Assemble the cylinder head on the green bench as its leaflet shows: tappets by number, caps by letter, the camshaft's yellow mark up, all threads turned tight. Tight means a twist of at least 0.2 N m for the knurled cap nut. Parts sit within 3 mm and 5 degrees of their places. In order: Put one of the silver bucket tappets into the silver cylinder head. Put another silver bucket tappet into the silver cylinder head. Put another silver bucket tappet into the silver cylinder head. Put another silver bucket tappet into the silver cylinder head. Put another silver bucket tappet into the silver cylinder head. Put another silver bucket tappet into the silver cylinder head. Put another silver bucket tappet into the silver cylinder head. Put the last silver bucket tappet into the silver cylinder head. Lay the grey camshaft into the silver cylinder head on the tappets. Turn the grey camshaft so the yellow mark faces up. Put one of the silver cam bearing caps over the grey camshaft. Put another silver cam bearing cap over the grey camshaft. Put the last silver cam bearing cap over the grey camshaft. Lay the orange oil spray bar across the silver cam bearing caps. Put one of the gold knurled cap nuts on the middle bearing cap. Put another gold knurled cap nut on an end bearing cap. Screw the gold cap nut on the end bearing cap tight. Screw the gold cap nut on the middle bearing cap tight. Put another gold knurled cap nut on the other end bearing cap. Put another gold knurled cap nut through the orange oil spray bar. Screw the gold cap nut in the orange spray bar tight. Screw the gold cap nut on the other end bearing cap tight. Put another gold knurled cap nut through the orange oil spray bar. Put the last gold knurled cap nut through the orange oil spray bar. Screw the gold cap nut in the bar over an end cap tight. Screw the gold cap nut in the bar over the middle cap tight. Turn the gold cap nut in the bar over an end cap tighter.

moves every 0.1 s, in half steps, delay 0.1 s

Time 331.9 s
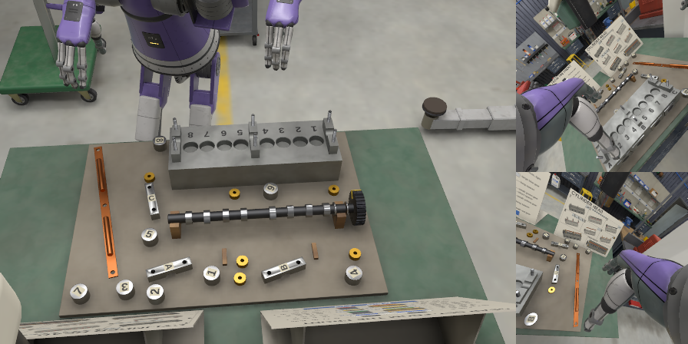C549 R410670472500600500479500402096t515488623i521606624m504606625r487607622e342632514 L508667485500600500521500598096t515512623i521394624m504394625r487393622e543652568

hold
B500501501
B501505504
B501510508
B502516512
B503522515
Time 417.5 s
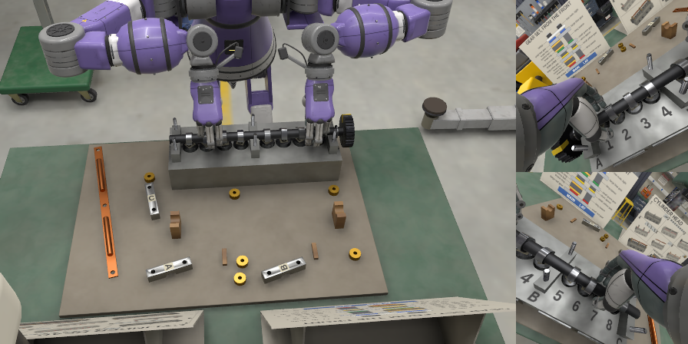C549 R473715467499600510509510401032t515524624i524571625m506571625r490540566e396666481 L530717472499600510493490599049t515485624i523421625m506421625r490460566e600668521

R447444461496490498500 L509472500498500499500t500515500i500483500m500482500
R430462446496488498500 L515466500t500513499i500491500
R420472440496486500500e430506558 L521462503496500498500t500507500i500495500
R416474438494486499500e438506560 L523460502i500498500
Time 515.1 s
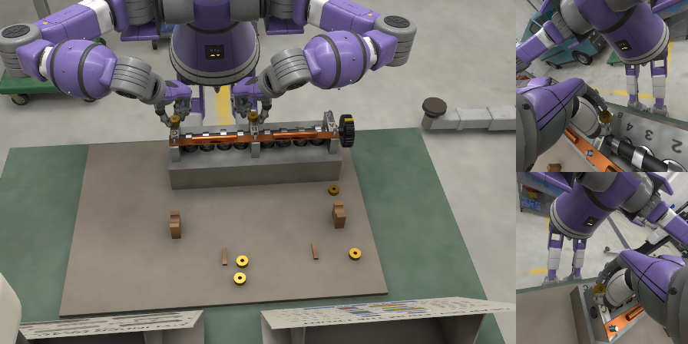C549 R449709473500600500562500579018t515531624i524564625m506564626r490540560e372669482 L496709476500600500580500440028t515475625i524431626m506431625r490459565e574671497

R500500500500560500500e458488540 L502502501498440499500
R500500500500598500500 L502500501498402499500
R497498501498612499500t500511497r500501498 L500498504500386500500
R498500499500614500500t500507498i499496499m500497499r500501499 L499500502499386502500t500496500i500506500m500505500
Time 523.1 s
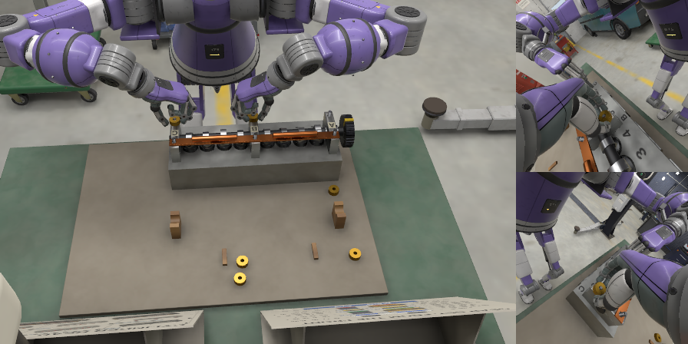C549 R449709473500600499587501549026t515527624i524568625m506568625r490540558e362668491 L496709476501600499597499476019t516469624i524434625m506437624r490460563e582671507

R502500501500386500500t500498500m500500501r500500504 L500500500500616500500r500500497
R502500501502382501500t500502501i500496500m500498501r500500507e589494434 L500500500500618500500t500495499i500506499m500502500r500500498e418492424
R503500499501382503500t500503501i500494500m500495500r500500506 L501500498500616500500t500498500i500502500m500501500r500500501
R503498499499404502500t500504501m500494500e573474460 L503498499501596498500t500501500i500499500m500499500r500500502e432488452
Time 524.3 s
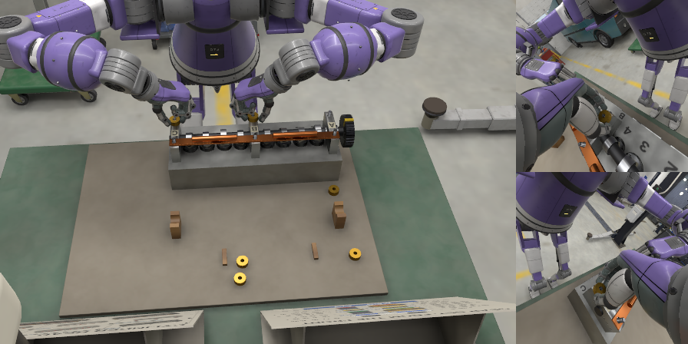C549 R449709473499600500589501546018t515531623i524564625m506564625r490540561e366667488 L496710476502600500598498478025t515472624i523431625m506434624r490460563e579670504

R500500500499610497500t500502500i500499500m500499500r500500501 L499498502498388504500t500497501i500504500m500503501
R500500500499598497500t501500500i500501500m500501500 L499496502498400504500t500496500i500504500e521474540
R500500500499544497500t500499500i500502500m500502500 L498498499498456504500i500504500m500504500
R500500500498468499500t501499500i500503500m500502500r500500501 L499498497499532502500t500497499i500501500m500503499
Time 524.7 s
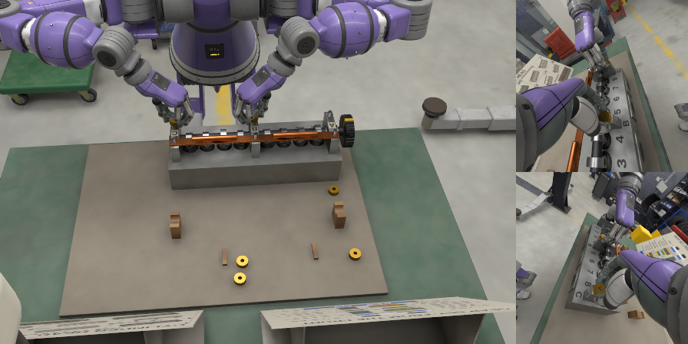C549 R449709473499600500597501475021t514529624i524565626m506565625r490540561e356665500 L496709477501600500587499549022t515471625i523434625m506434626r490460566e586666515

R500500496502416501500t501498500i500503500m500502500e524520460 L501502498502584501500t501491498i500501499m500505498r500500499e490530474
R502500496502394501500 L502500496502604501500t501487497i499504499m500504498r500500497
R501500498501386498500t500498500r500500501 L499500497501616503500i499505498
R501500498501384498500t500498500m500501500r500500502e566506426 L496500498499616502500i499507498m500505498r500500497
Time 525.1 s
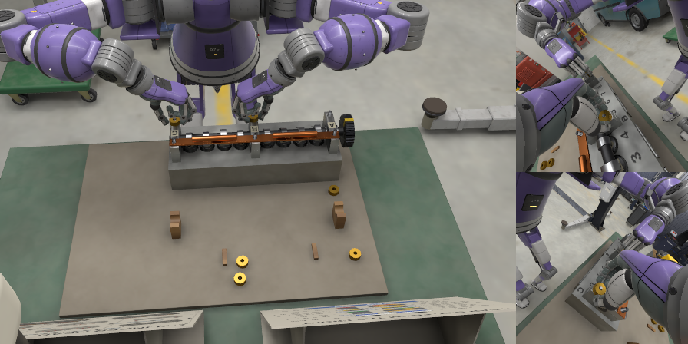C549 R449709473499600499594501533025t515528624i524568626m506568625r490540562e360667494 L497709476501600500600499493018t516468624i524433625m506436625r490460564e584669510

R501500498500382500500t500498500r500500503 L497500501500618500500t499490497i499508498r500500497
R503500499501380503500m500501500 L498500499500620500500e421510416
R502500501501382503500t500504500i499495500m500496500r500500502e591492433 L498500499502620501500t500494498i500504499m500503499r500500499e419494426
R502500501499382502500i499494500 L500500500500616500500t501499500i500501500m500501500r500500501
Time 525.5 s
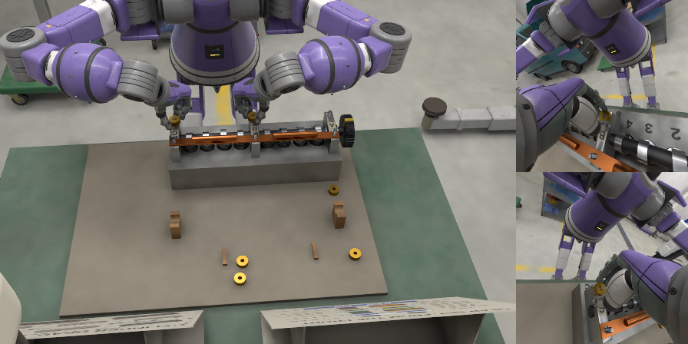C549 R449709473501600500539500592027t515526624i524568626m506568625r490540565e375669480 L496710476499600499561500421018t516468624i523433625m506436625r490460560e571673494

R502500501499416502500i500494500m500495500e564490465 L500500500501582498500t500501500i500499500m500499500r500500502
R502500501501504503500t500503501i500499500m500501500 L502500501501496498500t500502500i500499500m500499500e502496501
R500500500499580502500t500501500i500497499m500499500 L504500500499422497500t499503500i500498500m500498500e556494541
R498500499500612500500t501506498i499495498m500497498r500500498 L504500502498388499500t500503500i500498500m500498500
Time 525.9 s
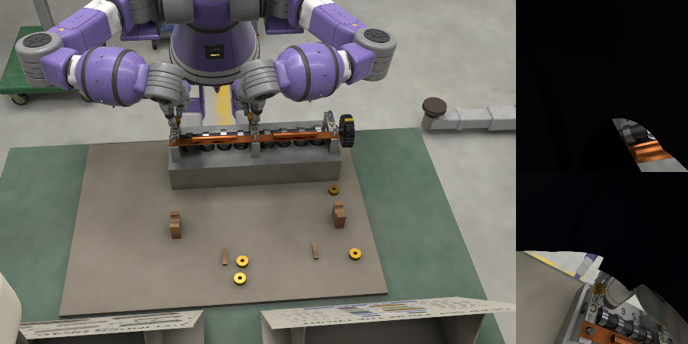C549 R450709473500600500510500599020t514530625i524565626m506566626r490540566e386667473 L496709476500600500536500407022t516470624i524431626m506434626r490460562e561672486

R498502499500618500500t502510497i499492498m500494498r500500497e412498564 L502500501500382500500t501504500m500497499e584494577
R498500499500618500500 L500500500499380502500i500500499
R497500501500618500500r500500497 L500498500499382502500t500503500i500502500r500500501
R499500502500620500500i498493498r500500497e429492580 L501500503499380502500t499502500r500500502e558482581
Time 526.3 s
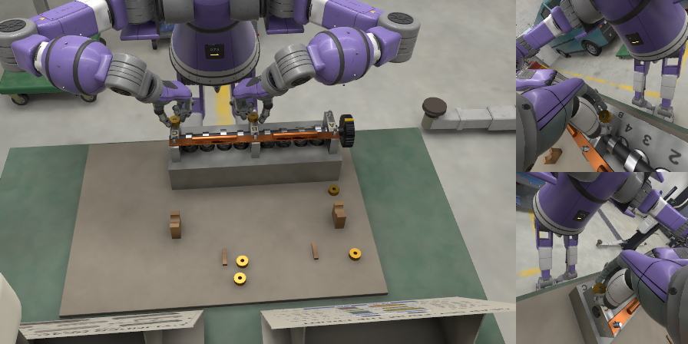C549 R449709473499600499580501560018t514531624i525564626m506565625r490540563e369667485 L496710476501600499593498463028t516474624i524430625m506431625r490460562e577670500

R500500500499614497500t502505499i499496499m500497499r500500499 L499498502498384504500t499495500i500503500m500504500r500500504
R500498500499610497500t502501500i500499500m500499500r500500501 L499498502498390504500t499495500i500505500r500500503
R500498500499594497500t501499500i500501500m500501500r500500502 L497496501500406504500i500505500m500504500
R500498500501530498500t501499500i500502500m500502500 L497498501500472504500t500497500i500502500m500504500
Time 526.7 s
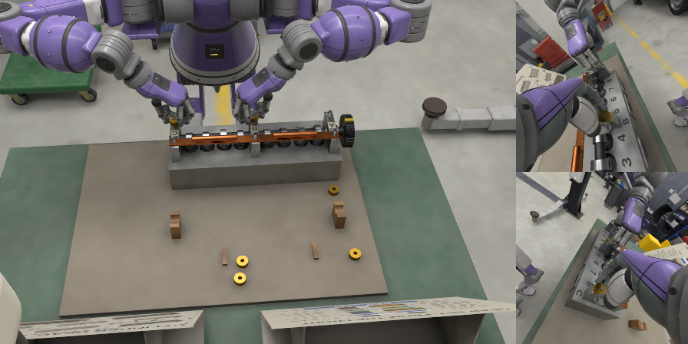C549 R449709473499600500599501485019t514530624i525564626m507565625r490540562e357666499 L496710477502600500592499540022t515471624i524434626m506434625r490460566e586667514

R501500498501456498500t501498500i500503500m500502500 L498500499499546502500t501497499m500502499
R500502496500408500500t501497500i500503500m500502500 L502500496500590500500t502492498i499502499m500502499r500500498
R500502496500392500500m500502500 L500500496500606500500t501489497i499505499m500503499r500500497
R501500498500384500500i500503500r500500501 L498500499500616500500i499506498m500503499
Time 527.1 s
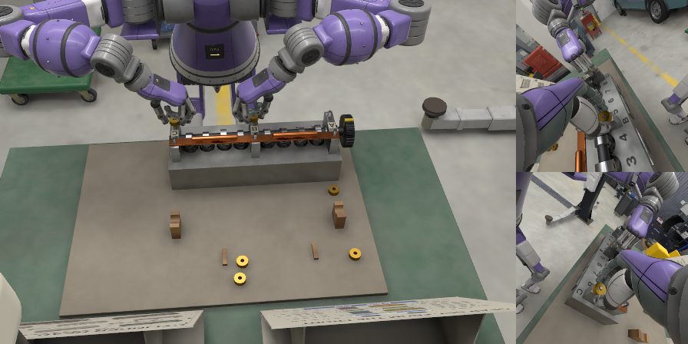C549 R449709473499600500599501517025t514527624i525568626m507568625r490540563e358667497 L496710476501600500600499510020t516469624i524434626m506436625r490460565e585668513

R502500501500382500500t500499500i499502500r500500502 L498500499500620500500t499490497i499508498m500504499r500500497
R503500499500388500500t500505500i499493499m500495500r500500503e573504430 L499500497502616501500t498490497r500500497
R503500499502398501500i499493499 L498500499502616501500
R502500501502448501500i500493500m500495500 L499500502501620498500t499496499i500505499m500501500r500500499e415502425
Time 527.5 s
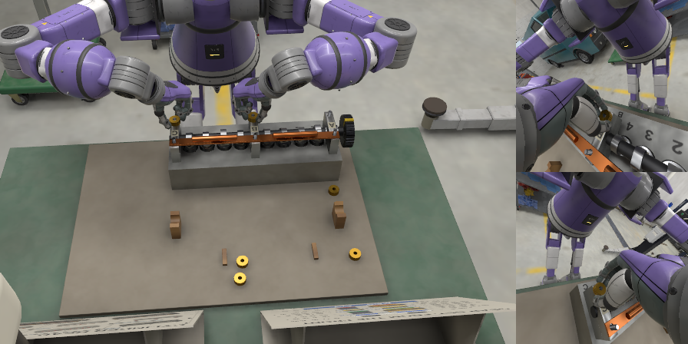C549 R449709473501600499556500583023t515528624i524566626m507566625r490540565e371669483 L496710476499600500575500433017t517468624i523433626m506438624r490460561e575673498

R500500500499530502500t501501499i499498499m500499499 L502500501499620497500t501501500i500501500m500499500r500500502
R497500503499592502500t500505499i499496499m500498499r500500499e434494554 L500500500499568497500t501502500i500500499m500499500e455474469
R497500501500614500500t501510497i499495498m499497498r500500497 L502500501499476497500t500502500i500499499m501499499
R502500501500596500500m499494498 L506500501498410499500t500502500i500498500m500497500
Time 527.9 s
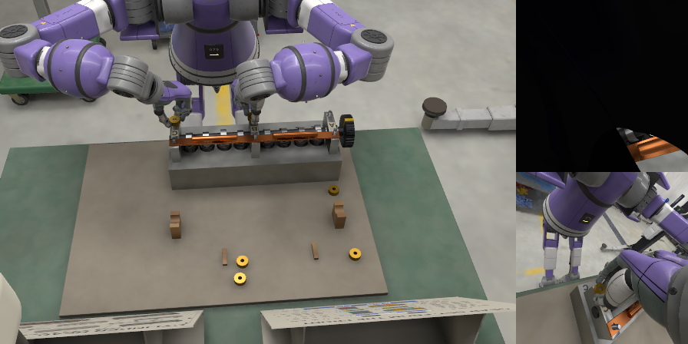C549 R449709473500600500575500566020t514531624i524564625m507566625r490540565e370669483 L495709476500600500523500403021t518470624i524432626m506436625r490460563e560672485

R503498497500554500500r500500497 L506500501499386502500t500503500
R501500498501520498500t502506498i499497499m500495498r500500497 L503500499501406503500i500499500m500498500
Rt502505498i499498499m500498499 L498500499502450501500
Rt502507498i499497499r500500497 L498500499
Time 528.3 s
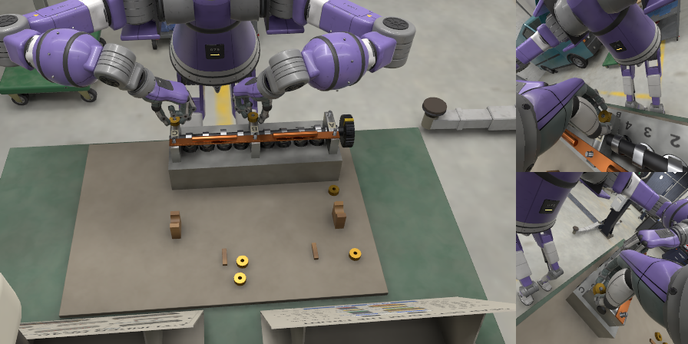C549 R449709473500600500593500537018t514530624i524564625m506564625r490540561e362669492 L496709476500600500578500438026t518473624i524431625m506433625r490460563e573671496

Rt503508498m500497499 Lt499501500r500500501
Rt503509498i499495499m500496499r500501497 L500500500499500502500m500499500r500500502
Lt498502500i500501500r500500502
Rr500501498 L500500500r500500502
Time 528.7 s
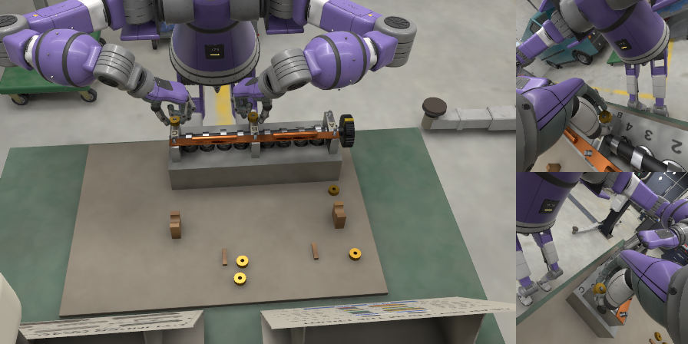C549 R449709473500600500593500537018t514531623i524564625m506564625r490541558e362669492 L496709476500600500580500440027t517474624i524431625m506432625r490460564e574671498

Rt501504499i499498499m500498499r500500499
Rt500500499i500500499m500500499r500499501
Rt500499500i500501500m500501500
Rt500498500i500502500m500502500
Rt500498500i500502500m500502500
Ri500502500m500502500
R500498500
Rt501498500i500501500r500500504e499490502
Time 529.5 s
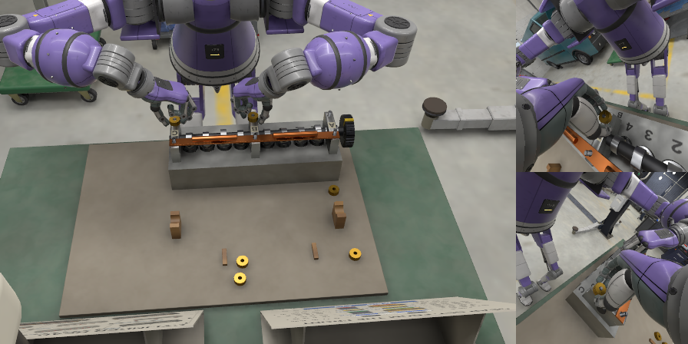C549 R449709473500600500593500537024t514528623i524567625m506567625r490541558e362669492 L496709476499600500580500440028t516475624i524432625m506432625r490460566e575672498

R500498500t501502501i499496500m500496500r500500508
Rt501504501
Rt501505501r500500504
R500500500i500501500m500501500
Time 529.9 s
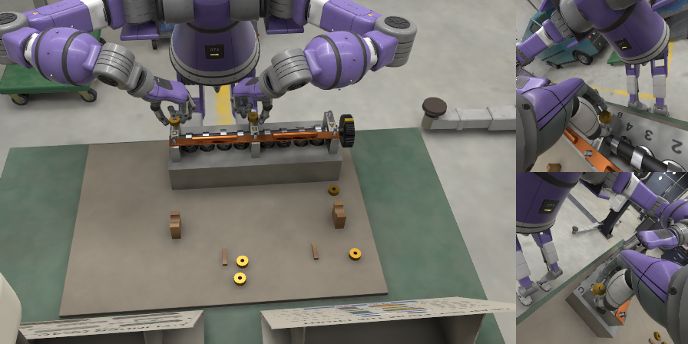C549 R449709473500600500593500537021t514529624i524565625m506565625r490540565e362668492 L496709476499600500580500440028t516475624i524432625m506432625r490460566e575671498

Rt501505498i500497499m500497499
Rt502518494i499491498m500491497r500500497
Rt503528488i498484495m500485494
Rt504530487i497484495m500485494r500500497
R500500500500510500500t504531486i497484494m499485493r500500497
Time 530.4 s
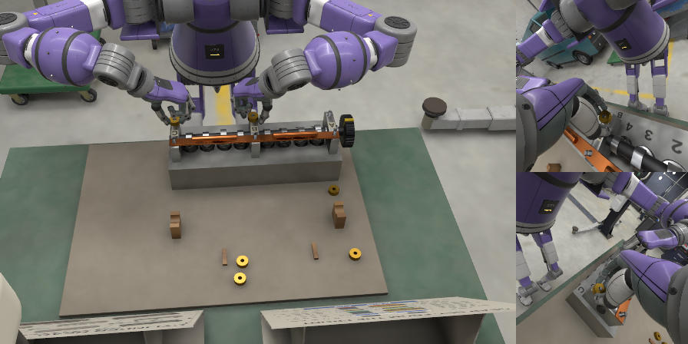C549 R449709473500600500593500537016t515532624i524564625m506563625r490540563e362668492 L496709476499600500580500440028t516475624i524432625m506432625r490460566e574671498

R499500502500524500500
R499500502499536502500r500500497
R502500501499540502500r500500497
R503498499500540500500
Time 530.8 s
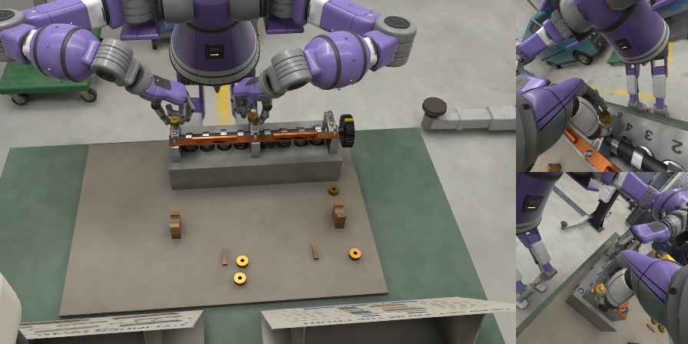C549 R449709473499600500598501520016t512532623i524563625m505564625r490540560e360667495 L496709476499600500580500440028t516475624i524432625m506432625r490460566e574671498

R501498498498542499500t508530487m500484493r500501497
R501500498498542499500
R501500498500542500500
R501498498500540500500t511531487r500501499
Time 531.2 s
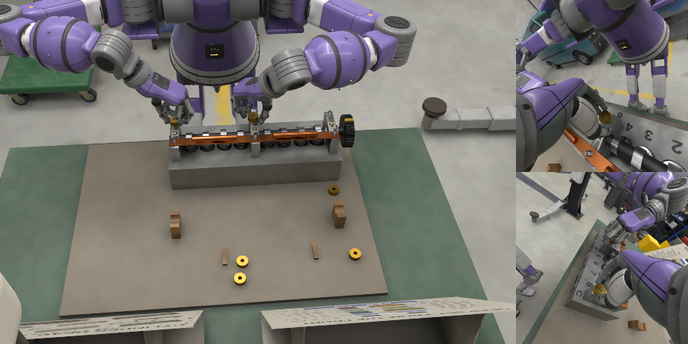C549 R449709474500600500600500491015t510532623i524563625m506563625r490541557e357667499 L496709476499600500580500440028t516475624i524432625m506432625r490460566e574671498

R500498500500540500500
R501498503500532500500e493490510
R501498503500516500500t513530487i497484495r500501500
hold
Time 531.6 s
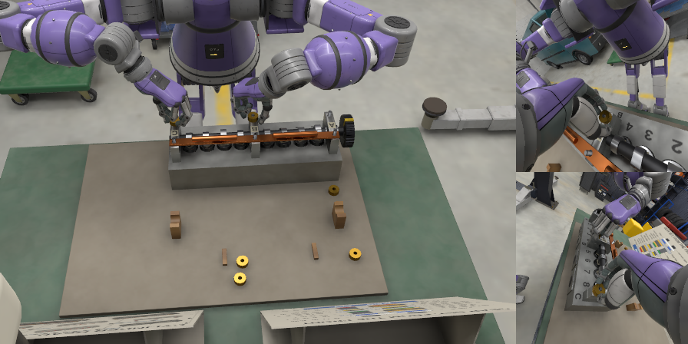C549 R449709473500600500595500467014t508533623i524563625m506562624r490542556e355666501 L496709476500600500580500440028t516475624i524432625m506432625r490460566e575671498

Rt515531486
hold
Rt508516495i498492497m500493497 L500500500500476500500
R500500500500502500500t499500500i500499500m500499500 L501500503500430500500
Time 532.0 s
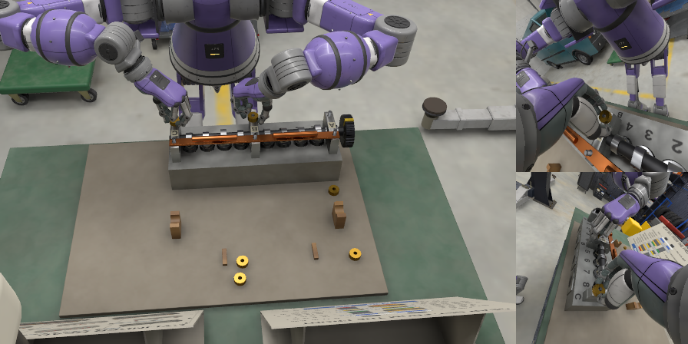C549 R449709473500600500594500467014t509533623i524562625m506562624r490543556e355665502 L496710476500600500581500441028t516475624i524432625m506432625r490460566e574671498

Rt500499500i500501500m500501500 L503500503500398500500e554484570
Rt500499500i500502500m500501500 L503498503500384500500
Rt501499500i500502500m500502500 L499498502499402502500t499496500i500504500m500504500
Rt501498500i500503500m500503500 L497498501499436502500
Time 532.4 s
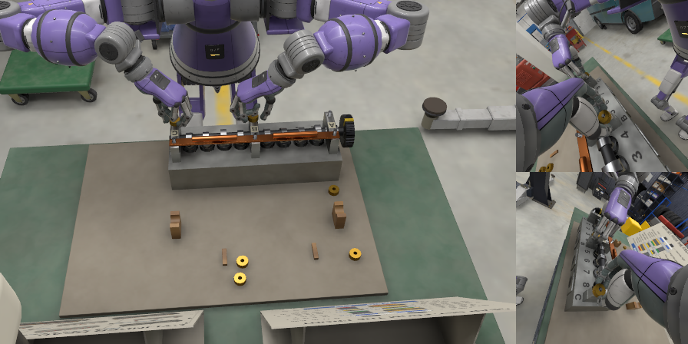C549 R450709473500600500594500466019t507530623i525564625m506564625r490543556e355666501 L496710477501600500600499507028t516475624i524432625m506432625r490460566e583669510

R500490500t504493500i500506500m500507500r500498504 L498500499500490500500i500505500
R499470497500502500500t505494501i499505500m500506500r500498506 L501500498500552500500t500497500i500504500m500504500e483520470
R488460482500510500500t505496501i499502500m500502500r500498507 L501500498500594500500t500499500i500501500m500500501
R472466459500522500500t504499501r500499505 L501502498500612500500t501495499i499503499m500501500r500500498
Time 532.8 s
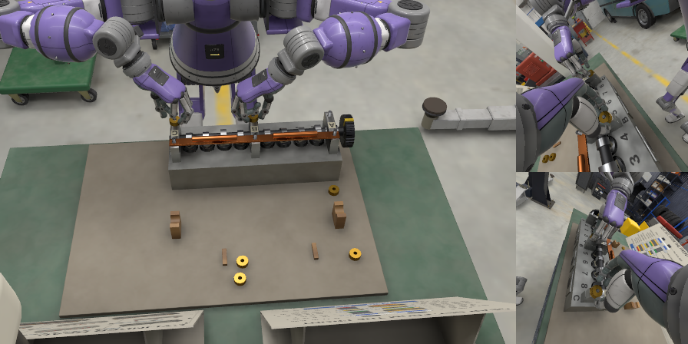C549 R449705473500600500594500465031t512524624i524570625m506571625r490541561e355665502 L496709477501600499600499500021t515471624i524435626m506437625r490460566e584669511

R460476443500532500500m500499500r500500504e492490518 L499502497500606500500t501491497i499506498m500503498r500500497
R456482437500536500500r500500502 L498500499500586500500e451502443
R456484437499538502500 L500498500500558500500t499491498i499508498m500504499r500500497
R458486437499538502500r500500501 L500498500500528500500t498493499i499507499m500502500r500500497
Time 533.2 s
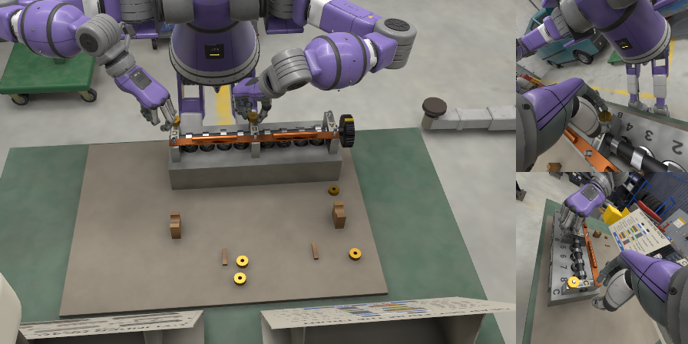C549 R441700461500600500583500445030t515524625i524569625m506570625r490540565e354663505 L496709476499600499578500437018t517469623i524434626m506437624r490460563e575673498

R457488435500538500500 L502500501t498492498i499508498m500502499
R457486435500538500500 Lt498491498m500502499r500499497
R457486435499538502500
R457486435499538502500 Lr500499497
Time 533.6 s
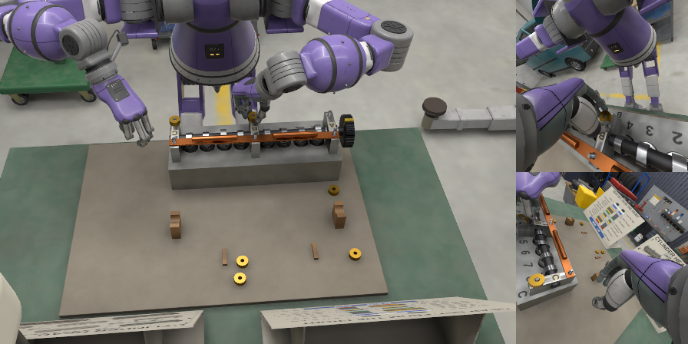C549 R432697448500600501565500424030t515524625i524569625m506570625r490540566e354663505 L496709476499600500573500431018t516469624i524434626m506438624r490459559e572673495

R456486437497538501500
R458486437497538501500
R462488443499534502500 Lr500499499
R470490454500526500500
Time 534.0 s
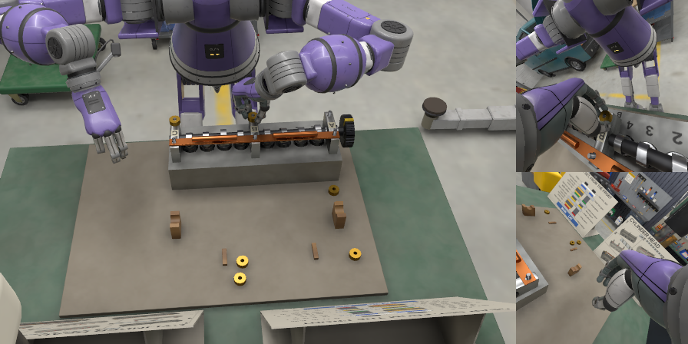C549 R423694434500600500542500409030t515524625i524569625m506570625r490540566e355662503 L496709476499600500573500431018t516469624i524434626m506438624r490458557e572673495

R480494471500516500500
R492496488
hold
R502500501497502501500
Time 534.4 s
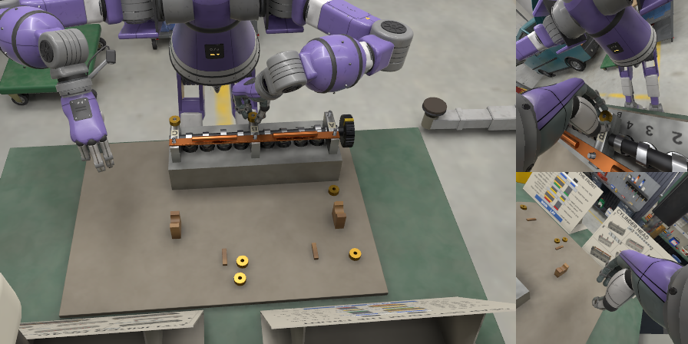C549 R420693429500600501533501406030t515524625i524569625m506570625r490540566e356661501 L496709476499600500573500431018t516469624i524434626m506438624r490458556e572673495

hold
R500500500500500500500
hold
hold
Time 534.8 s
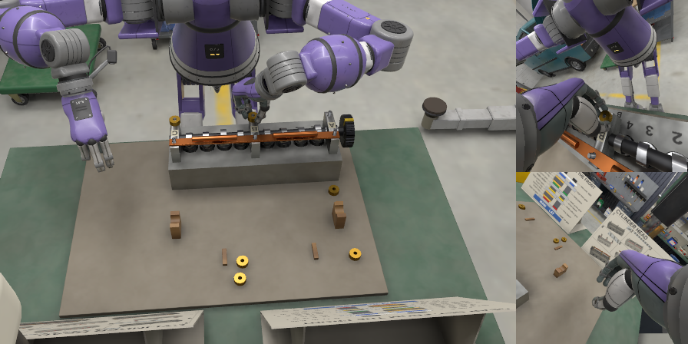C549 R420693429500600500533500405030t515524625i524569625m506570625r490540566e356661501 L496709476499600500573500431018t516469624i524434626m506438624r490458556e572673495

Lt499495499i499505499m500501500
Lt500499500i500501500m500501500
Lt500501500i500499500m500499500
Lt500502500i500498500m500498500
Lt500502500i500498500m500497500
Lt500503500i500497500m500497500
Lm500497500
hold
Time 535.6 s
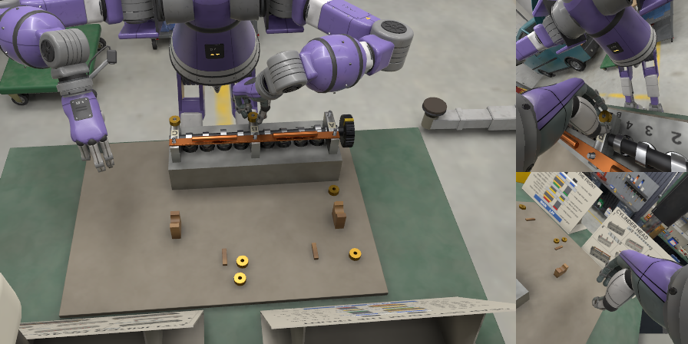C549 R420693429500600500533500406030t515524625i524569625m506570625r490540566e356661501 L496709476499600500573500431025t516472624i524430626m506434625r490458556e572673495

Lt500501500r500501502
Lt500502500i500501499r500501505
Lm501499500r500501505
L500498500r500501506
Lt499496500i500506500m500504500r500501506
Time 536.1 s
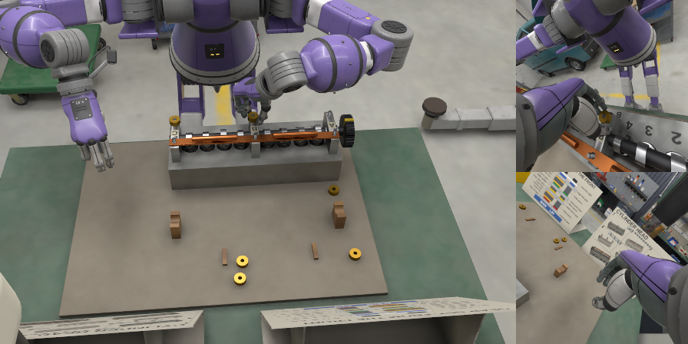C549 R420693429500600500533500406030t515524625i524569625m506570625r490540566e356661501 L496709476499600499573500431028t516474624i524430625m506432625r490459560e572673495

Li500511500m500509500
Lt500496500i500507500m500504500r500500502
L501500498t500496500i499499499m500499500
L502500496i499505499m500502499
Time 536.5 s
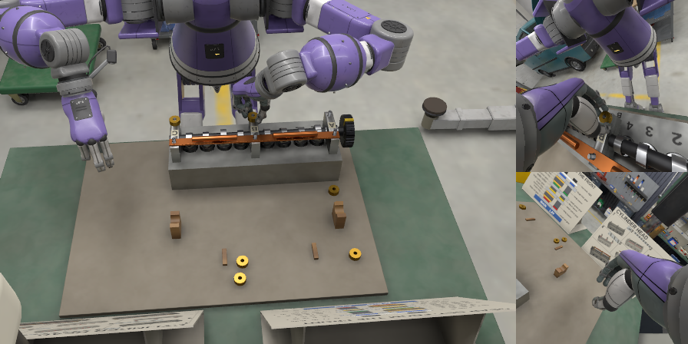C549 R420693429500600500533500406030t515524625i524569625m506570625r490540566e356661501 L496709477499600500573500431020t515471624i525435626m506437626r490460566e572673495

Lt501485495i498512497m499509497r500500498
Lt503475490i497520494m499516494r500500497
Lt504470487i496522492m499518492r500500497
L501500498500506500500t504470487m500516493r500500497
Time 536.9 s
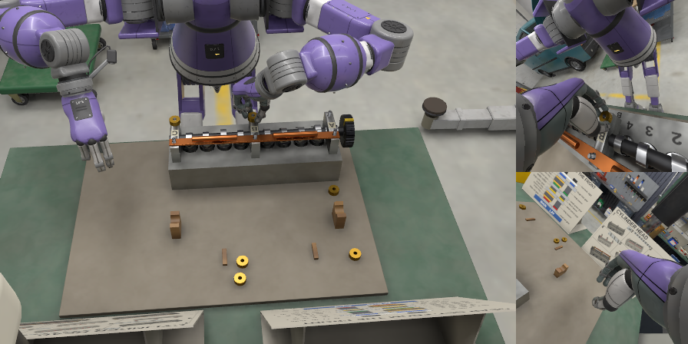C549 R420693429500600500533500406030t515524625i524569625m506570625r490540566e356661501 L496709476499600500573500431017t515468624i525435626m506438625r490460564e572673495

L501500498500522500500r500500497
L501500498500534500500r500500497
L501500498501540498500r500500497
L503500499499542497500
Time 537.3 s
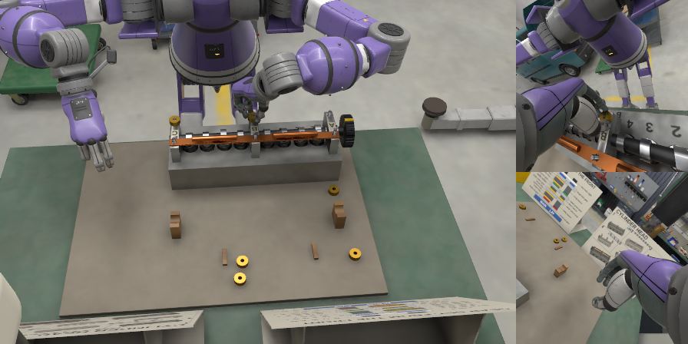C549 R420693429500600500533500406030t515524625i524569625m506570625r490540566e356661501 L496709476499600500563500423016t517468624i524435626m506439625r490460561e570673493

L503500499498540499500t499470487i497522492r500499497
L504500500500540500500e472496479
Re502492501 L504500500501542498500t495471487m499513494
L504500500501542498500r500499499
